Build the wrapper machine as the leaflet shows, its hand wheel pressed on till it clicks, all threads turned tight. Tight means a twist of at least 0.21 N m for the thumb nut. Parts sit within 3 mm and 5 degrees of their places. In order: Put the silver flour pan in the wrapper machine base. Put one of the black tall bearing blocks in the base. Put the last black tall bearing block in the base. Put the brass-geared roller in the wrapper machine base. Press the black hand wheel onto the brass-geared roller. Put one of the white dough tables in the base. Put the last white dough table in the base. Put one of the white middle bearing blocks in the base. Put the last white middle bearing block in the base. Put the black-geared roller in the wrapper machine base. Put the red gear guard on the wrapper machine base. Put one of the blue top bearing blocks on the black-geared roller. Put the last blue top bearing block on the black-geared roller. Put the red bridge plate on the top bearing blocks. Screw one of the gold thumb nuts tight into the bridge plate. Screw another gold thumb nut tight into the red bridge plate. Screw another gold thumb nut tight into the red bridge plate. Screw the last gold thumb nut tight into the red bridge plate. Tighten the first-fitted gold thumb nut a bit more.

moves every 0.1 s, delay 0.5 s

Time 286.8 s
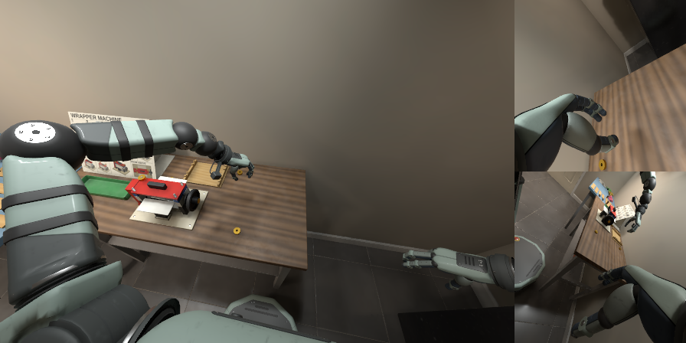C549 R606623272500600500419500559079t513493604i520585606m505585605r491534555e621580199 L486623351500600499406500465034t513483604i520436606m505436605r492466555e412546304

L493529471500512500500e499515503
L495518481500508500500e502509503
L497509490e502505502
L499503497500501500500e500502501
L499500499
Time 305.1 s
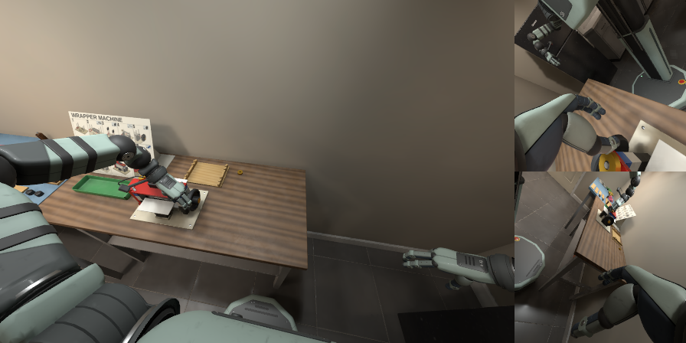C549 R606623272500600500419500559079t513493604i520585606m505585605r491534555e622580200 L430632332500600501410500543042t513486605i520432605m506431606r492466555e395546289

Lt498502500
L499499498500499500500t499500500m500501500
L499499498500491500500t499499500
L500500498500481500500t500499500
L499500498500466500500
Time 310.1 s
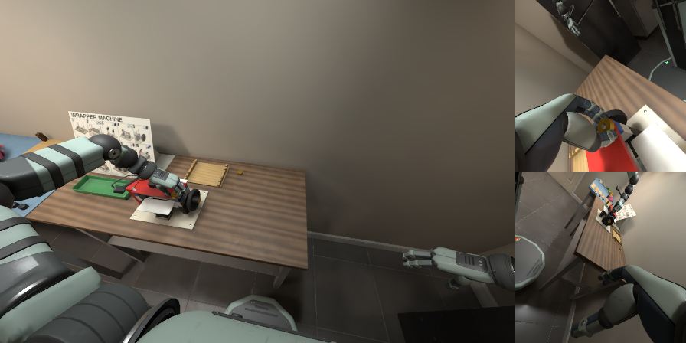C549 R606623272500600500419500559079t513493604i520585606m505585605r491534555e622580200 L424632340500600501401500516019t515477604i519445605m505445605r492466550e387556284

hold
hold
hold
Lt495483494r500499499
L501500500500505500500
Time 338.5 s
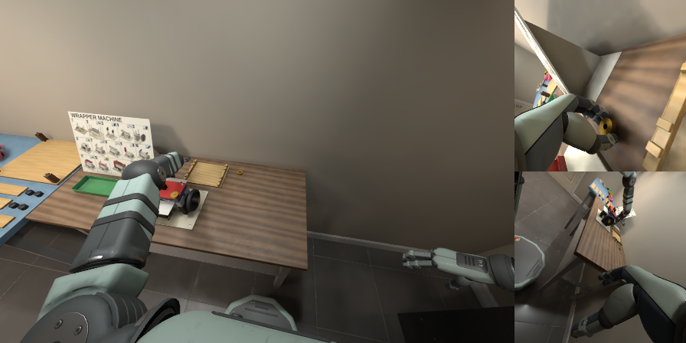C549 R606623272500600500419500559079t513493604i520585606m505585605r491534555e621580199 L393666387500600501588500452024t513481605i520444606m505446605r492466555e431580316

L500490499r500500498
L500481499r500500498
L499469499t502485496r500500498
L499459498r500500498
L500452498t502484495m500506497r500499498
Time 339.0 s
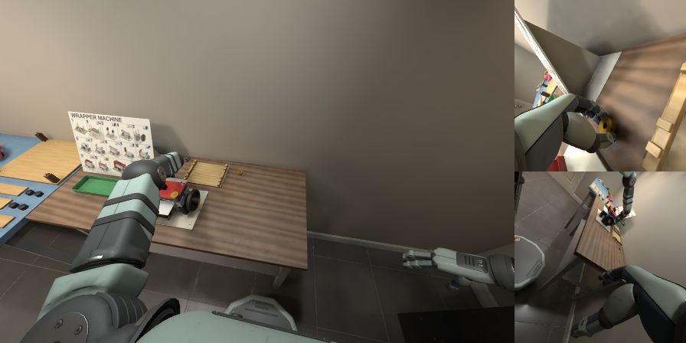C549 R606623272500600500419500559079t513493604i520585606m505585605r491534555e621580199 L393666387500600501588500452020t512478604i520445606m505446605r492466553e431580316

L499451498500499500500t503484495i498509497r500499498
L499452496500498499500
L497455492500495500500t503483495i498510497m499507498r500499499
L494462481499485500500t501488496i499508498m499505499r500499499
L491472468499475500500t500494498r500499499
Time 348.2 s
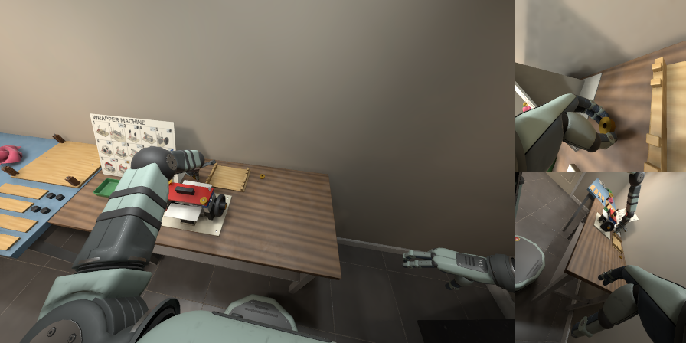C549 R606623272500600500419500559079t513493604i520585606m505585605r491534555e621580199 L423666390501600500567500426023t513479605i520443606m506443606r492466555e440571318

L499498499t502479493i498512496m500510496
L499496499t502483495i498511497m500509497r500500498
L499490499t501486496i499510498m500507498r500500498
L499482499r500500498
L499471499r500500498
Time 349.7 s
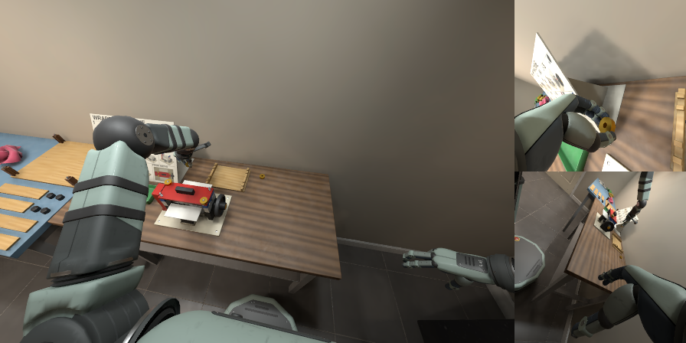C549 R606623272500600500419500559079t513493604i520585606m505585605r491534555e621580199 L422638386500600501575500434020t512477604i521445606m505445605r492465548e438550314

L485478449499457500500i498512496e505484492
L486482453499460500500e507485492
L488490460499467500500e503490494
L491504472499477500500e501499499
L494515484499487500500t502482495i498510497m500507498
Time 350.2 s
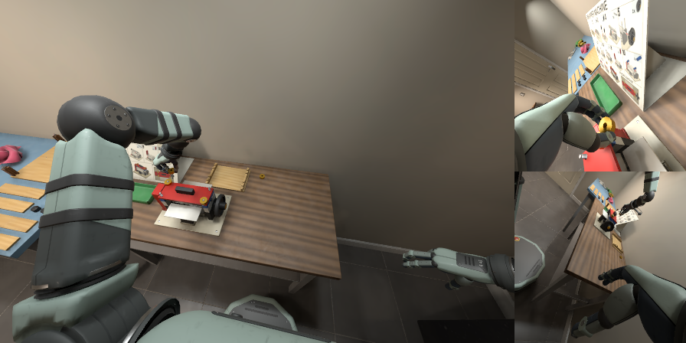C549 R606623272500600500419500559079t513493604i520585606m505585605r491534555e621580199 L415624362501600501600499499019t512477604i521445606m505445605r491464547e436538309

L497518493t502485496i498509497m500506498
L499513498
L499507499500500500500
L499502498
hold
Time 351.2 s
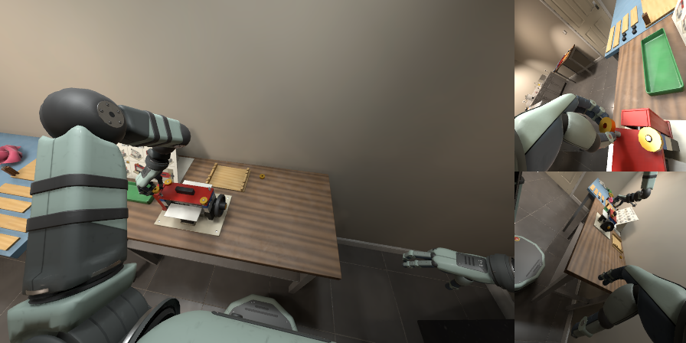C549 R606623272500600500419500559079t513493604i520585606m505585605r491534555e621580199 L409625342500600500583500556020t512478605i520445606m505445605r491464547e436535307

L502502498
L504503498501500501500
L504503499
L502502499501500501500
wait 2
L499500499
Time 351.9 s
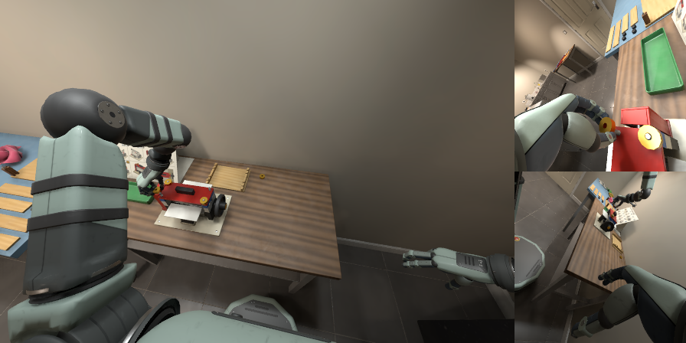C549 R606623272500600500419500559079t513493604i520585606m505585605r491534555e621580199 L410625341500600500583500556020t512478605i520445606m505445605r491464547e436535307

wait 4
L499501499
L499503498
L499505498499500499500
L499505499
L499504499
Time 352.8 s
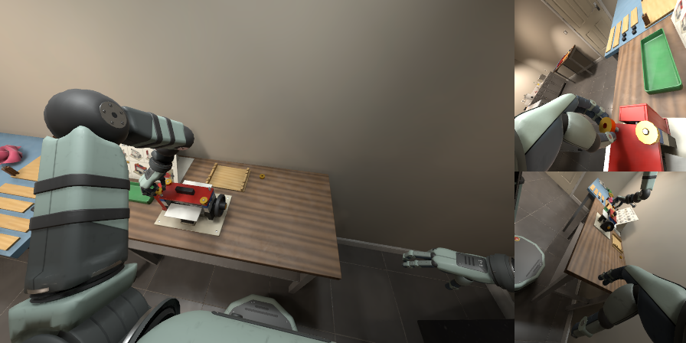C549 R606623272500600500419500559079t513493604i520585606m505585605r491534555e621580199 L411626342499600501583500556020t512478605i520445606m505445605r491464547e436535307

L499502499
hold
hold
L499501499501502500500
L499503499501504500500
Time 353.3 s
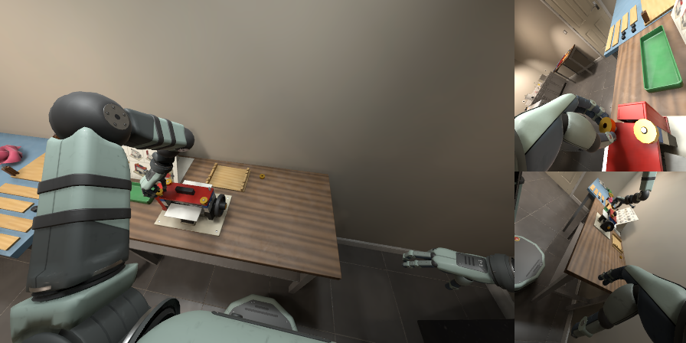C549 R606623272500600500419500559079t513493604i520585606m505585605r491534555e621580199 L411628341499600500583500556020t512478605i520445606m505445605r491464547e436536308

L499504499500510500500
L500505499499517500500
L500504499500529500500
L500502499500540500500t502483495i498511497m500507497
L499502499500546499500t502481494m500508497
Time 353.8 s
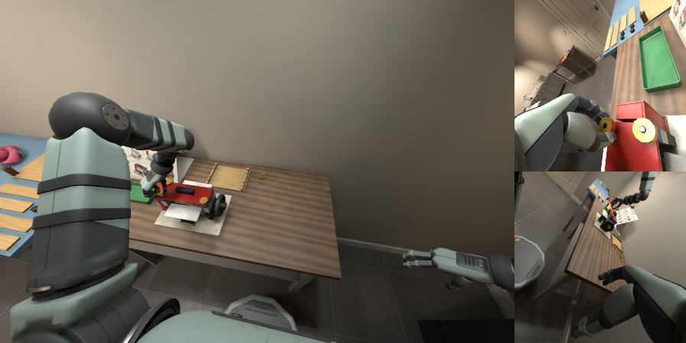C549 R606623272500600500419500559079t513493604i520585606m505585605r491534555e621580199 L411629341499600501584500555020t512478605i520445606m505445605r491464547e436537308

L499503499500547499500t502479493i498513496m500509497
L500502499500540500500
L500502499500528500500t501480493
L500502500500515500500
L500502500500506499500
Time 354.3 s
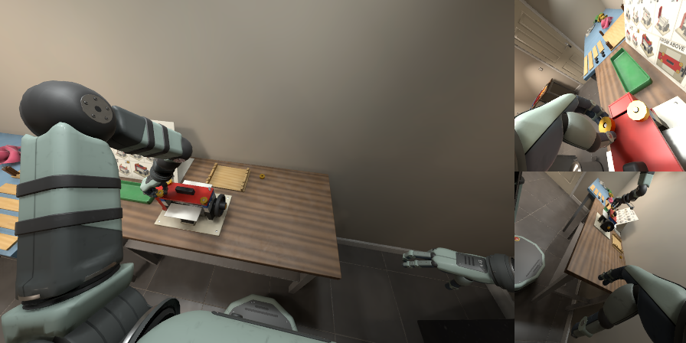C549 R606623272500600500419500559079t513493604i520585606m505585605r491534555e621580200 L410631342499600501600501509019t513477604i520444606m505445605r491464547e435531305

hold
hold
hold
L491502497499501499500t500490497i499507498m500504498
L481501495499502499500t500499500i500500501m500501500
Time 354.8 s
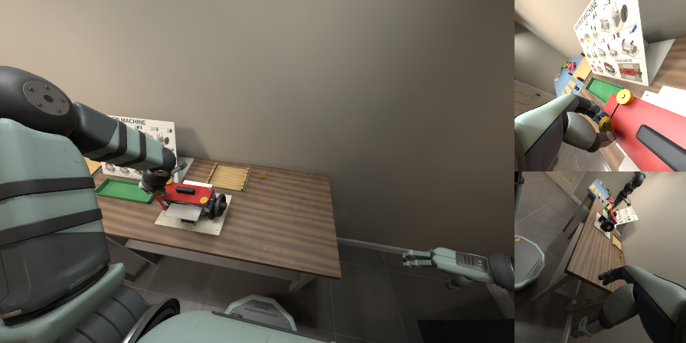C549 R606623272500600500419500559079t513493604i520585606m505585605r491534555e621580200 L410631342499600501591502458019t513477604i520445606m505446605r491464547e429525298

L474501498t500499500i500498501m500498501
L471501504500500500500t499496499i500497500m500496501
L478501514t501494499i500497499
L488500520m500498500
L503500519t503501500i500494500m500494500r500500501
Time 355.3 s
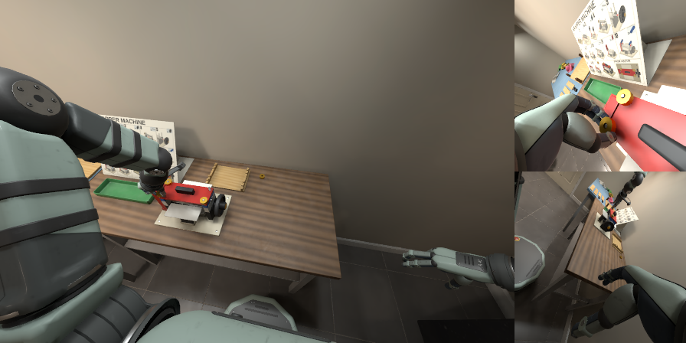C549 R606623272500600500419500559079t513493604i520585606m505585605r491534555e621580200 L409631341500600501589500455020t514480605i520446605m505447604r491464547e426524297

L513499512t501506500i500492500m500491500r500501504
L517498501t500510500i500490500m500489500r500501504
L514499491t499511500r500501504
L509500484t498512500r500501504
L502501481t496512500r500501504
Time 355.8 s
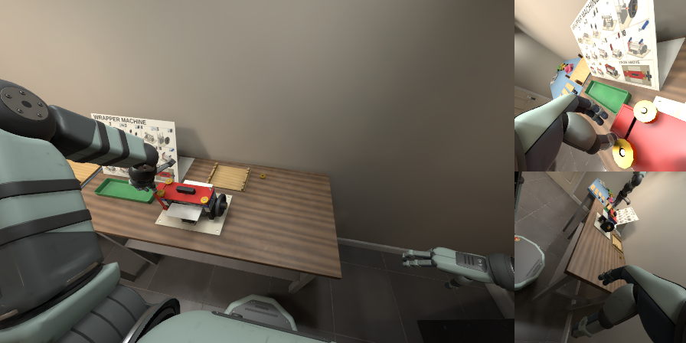C549 R606623272500600500419500559079t513493604i520585606m505585605r491534555e622580200 L401631347501600500589500455024t513480604i520442605m505444605r491464547e423526296

L493501482t494509500r500501503
L486500486t493504500
L483500495t496500500r500500501
L483501503t499496500
L488500512t502495500
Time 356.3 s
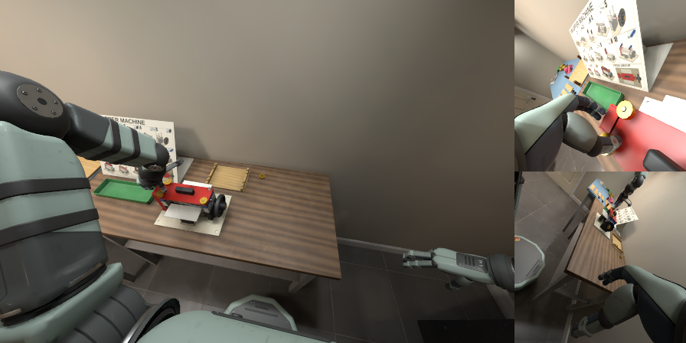C549 R606623271500600500419500559079t513493604i520585606m505585605r491534555e621580199 L407631345500600501589500455045t517490604i520432605m505432605r492466553e426526297

L494500517t503494500
L505500517t506493500
L515500513t509495501
L520500504t510500501
L520501495t509506501
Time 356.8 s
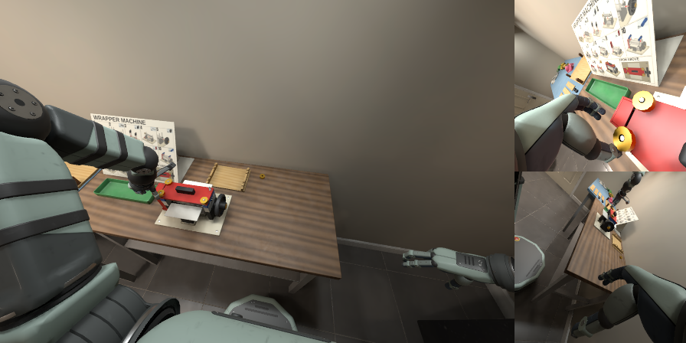C549 R606623272500600500419500559079t513493604i520585606m505585605r491534555e621580200 L401631343500600500589500455051t509495604i520432605m505432605r492466555e422525295

L514501485t505511501
L506500480t500512501
L495500480t497510501
L487501485t494508500
L482501493t493503500e486502495
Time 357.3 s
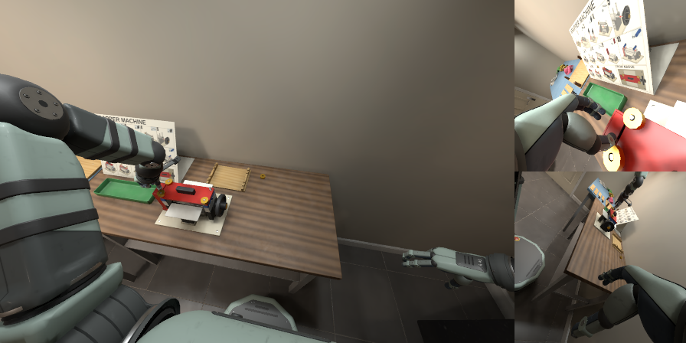C549 R606623272500600500419500559079t513493604i520585606m505585605r491534555e622580199 L404631349500600501589500455035t512480604i520432605m505432605r492466555e425527298

L480501502t492498500
L485501511t493493500
L493500518t497489500
L504500518t502488500
L514500514t508489501
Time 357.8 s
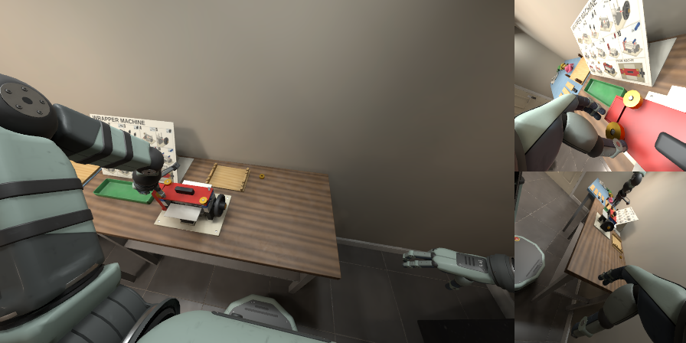C549 R606623272500600500419500559079t513493604i520585606m505585605r491534555e621580199 L404631342500600501589500455053t519497605i520432605m505432605r492466555e423525296

L519500505t512494501
L520501496t515502502
L516502487t513510502
L509502481t508517503
L498502478t501520502
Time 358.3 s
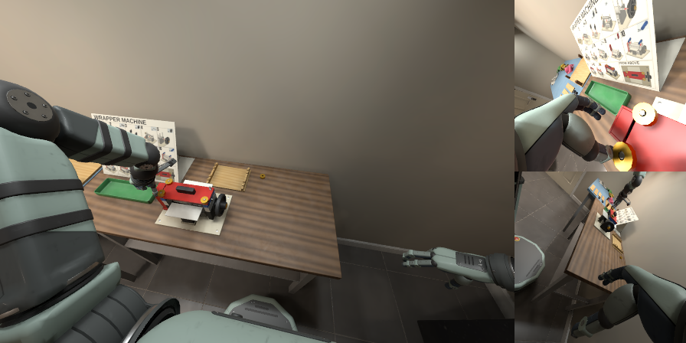C549 R606623272500600500419500559079t513493604i520585606m505585605r491534555e622580200 L401631348500600500589500454044t501488603i520432605m505432605r492466555e422527298

L488501480t496519501
L479501487t494513500
L475501499t493504500
L481501513t493497500
L491501524t492492500
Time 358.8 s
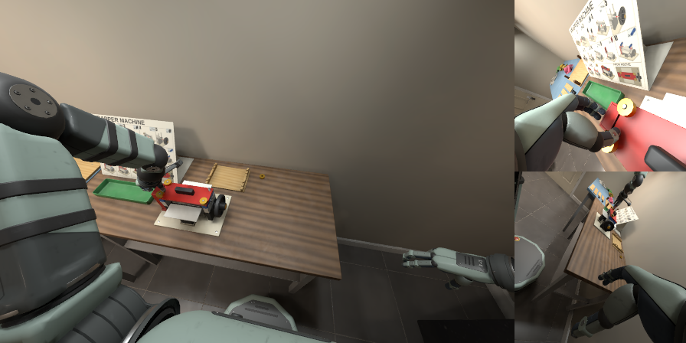C549 R606623271500600499419500559079t513493604i520585606m505585605r491534555e621580199 L407631344501600501589500455038t524482604i520432605m505432605r492466555e424526296

L507500526t496491500
L520500520t502492500
L527500506t506496501
L528500491t506502501
L520499477t504504501
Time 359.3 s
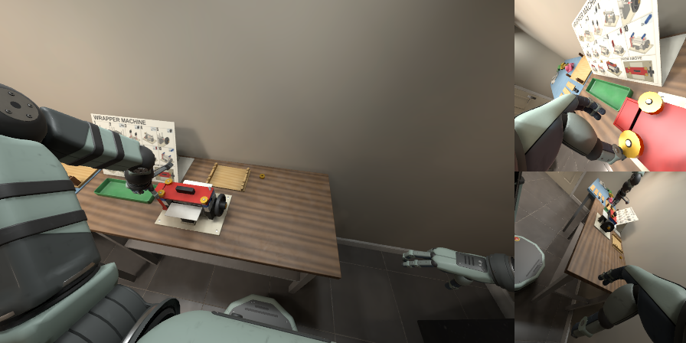C549 R606623272500600500419500559079t513493604i520585606m505585605r491534555e621580200 L399631344500600500589500455055t512500604i520432605m505432605r492466555e420526296

L511497472t502503500
L503498481t500501500
L499500493
hold
hold
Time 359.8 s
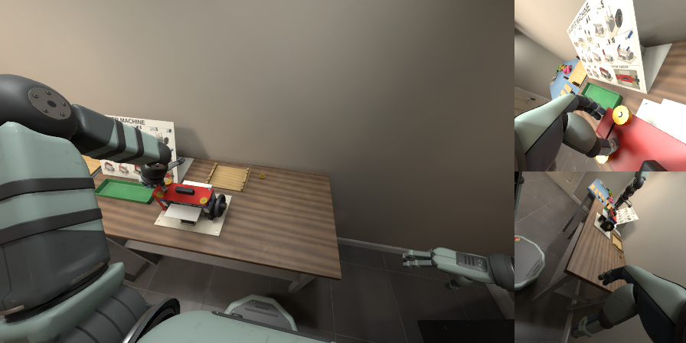C549 R606623272500600499419500559079t513493604i520585606m505585605r491534555e621580199 L408632347500600500589500455044t512488604i520432605m505432605r492466555e426527298

L500500499
hold
L499500500t500496500i500503500m500504500
L497500505t500495500i500505500m500505500
L497501506t500495500m500505500
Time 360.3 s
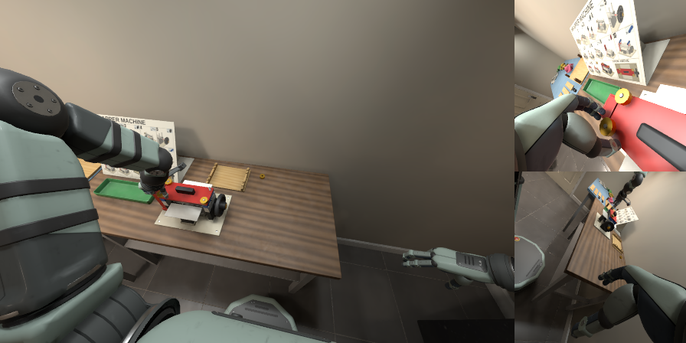C549 R606623272500600500419500559079t513493604i520585606m505585605r491534555e621580199 L410631342500600500589500455046t513490604i520432605m505432605r492466555e427525297

Lt500496500i500505500m500505500
L499500500t500496500i500505500m500505500
Lt500501500i500505500m500505500
Li500505500m500506500
L498500499i500505500m500506500
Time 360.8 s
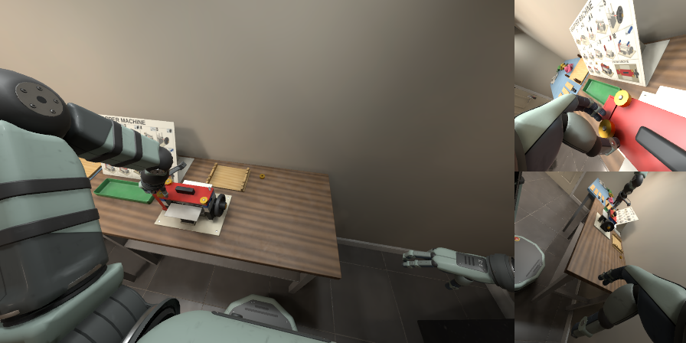C549 R606623272500600500419500559079t513493604i520585606m505585605r491534555e621580200 L410631343500600501589500455038t513486605i520435605m505435605r492466555e427525297

L499500500500505500500i500505500m500506500
L499500499500515500500i500505500m500506500
L499500498500521500500i500505500m500506500
L499500498501523500500i500505500m500506500e477498486
L500500499501518500500i500506500m500500499
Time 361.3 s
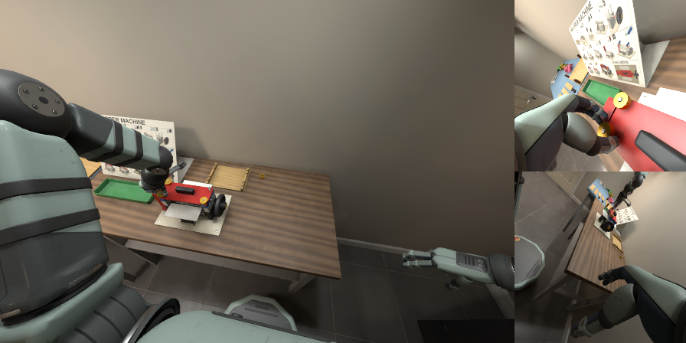C549 R606623272500600500419500559079t513493604i520585606m505585605r491534555e621580199 L410631343500600500589500455030t513485605i520442605m505443606r492466555e427525298

L500500499500509500500i500506500
Li500506500
Lt500494499i500502499m500503499
Lt500489499i499503498m500505499r500500499
Lt501489499i499504498m500505499r500500497
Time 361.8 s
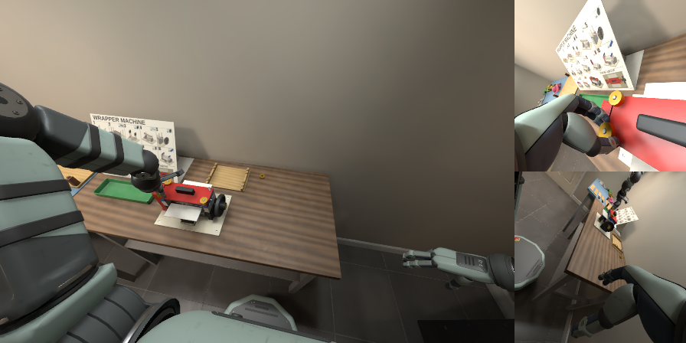C549 R606623272500600500419500559079t513493604i520585606m505585605r491534555e621580199 L410631343500600501572501430023t513486605i520450606m505450606r492466555e420524293

Lt501489498i499505498m500506498
Lt501488498i499506498m499507497
Lt501487497i498507497m499508496r500500498
Lr500500498
Lm500507497r500500498
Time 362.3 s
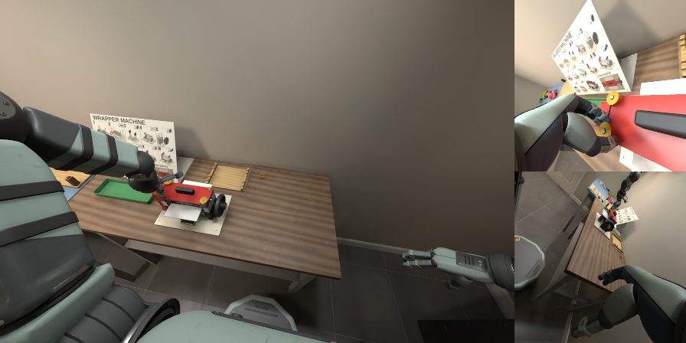C549 R606623272500600500419500559079t513493604i520585606m505585605r491534555e621580199 L410632343500600500568501427020t513484604i520453605m505450605r492466555e418524292

Li499505498r500500498
L499499497500502499500
L499499494500510499500r500499498
L499499491500518500500t500486497i499507497m499508496
L499500491500523500500t499485497i498509497m499510496r500499498
L499500492500523500500t497485497i497511496m499511495
L498499493500514500500t497485496i497513495m499512494r500499499
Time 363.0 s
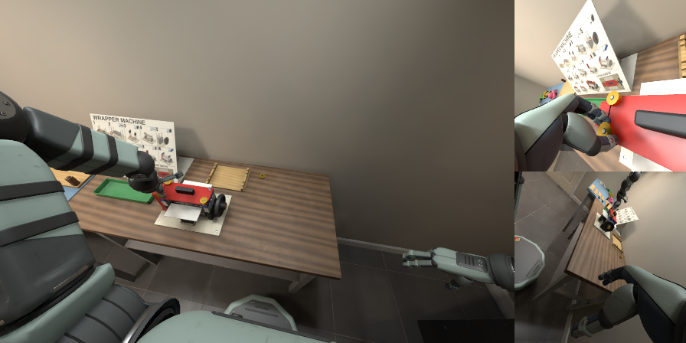C549 R606623272500600500419500559079t513493604i520585606m505585605r491534555e621580199 L410632343500600500568500427019t513483604i520454605m506450605r492466550e418524292

L498500493500505500500t496486496
Lm500513494
hold
hold
hold
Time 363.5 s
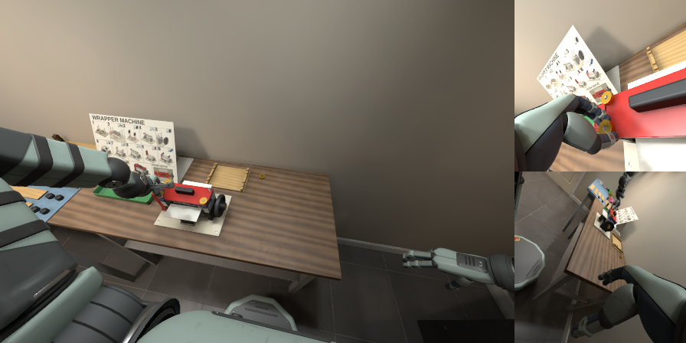C549 R606623271500600500419500559079t513493604i520585606m505585605r491534555e621580198 L410631342500600502541501409018t516480604i520450606m505449606r492465547e408524282

L497500493498510500500t495486496
L497500492498520500500t496477492i495518492m498517490e486503487
L496500492499523500500t497471489i495520490m498520488e493500490
L495500492500522501500i496522490m498521488e501497497
L495500492499514501500t501469487i498521491m499518491e503498501
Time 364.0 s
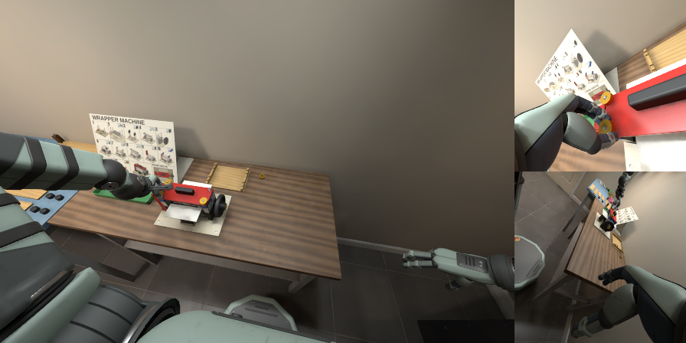C549 R606623271500600500419500559079t513493604i520585606m505585605r491534555e621580198 L410631341500600502539502408018t516480604i521451606m506448606r492464547e406524281

L494500493499505501500e501499501
Lm499520490e501500501
hold
hold
hold
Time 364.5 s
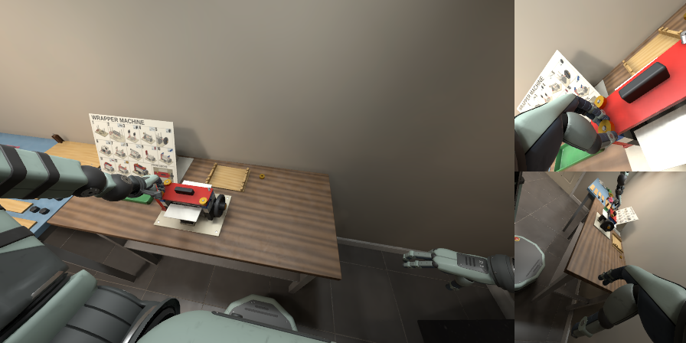C549 R606623271500600500419500559079t513493604i520585606m505585605r491534555e621580198 L410631341501600502507502400017t515479604i519450606m505448606r492464547e402524277

L495500494499510500500e503499503
L494500493499520500500e506499507
L493500494499524501500e509500511
L493500494499522501500t501471488i492521490m497521489e509502513
L493500494499514501500e506502510
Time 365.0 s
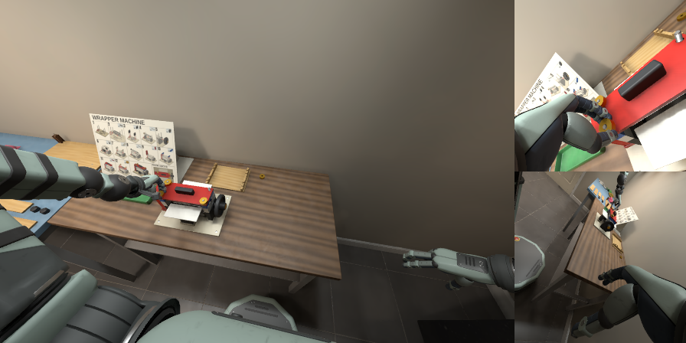C549 R606623271500600500419500559079t513493604i520585606m505585605r491534555e621580198 L410631341500600502506502400016t517478604i524450606m507447606r492464547e402524277

hold
hold
hold
L493500495499509501500
L494500496499519501500t498473488i496524488m500521488
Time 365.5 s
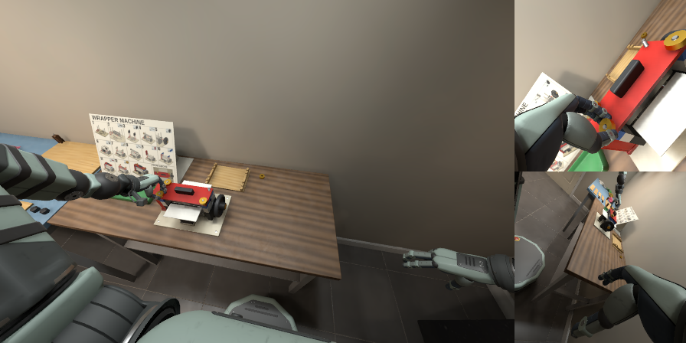C549 R606623271500600500419500559079t513493604i520585606m505585605r491534555e620580198 L410631341501600502473502404016t517477604i522449607m505447607r492464547e405524281

L494500496499523501500
L494500496499522501500
L494499496499514501500t495473488i497524489m499520489
hold
hold
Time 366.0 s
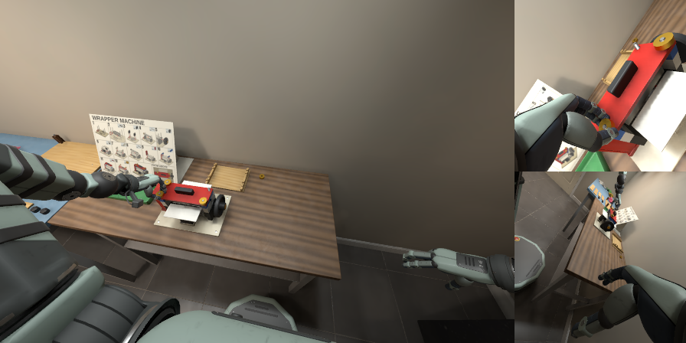C549 R606623271500600500419500559079t513493604i520585606m505585605r491534555e620580198 L410631341501600502462502408016t520476604i520448607m504448606r492464547e405525282

L493499496500509500500
L493499497500519500500t493473488
L493499498499523501500
L493499498499522501500
L493499498500514501500
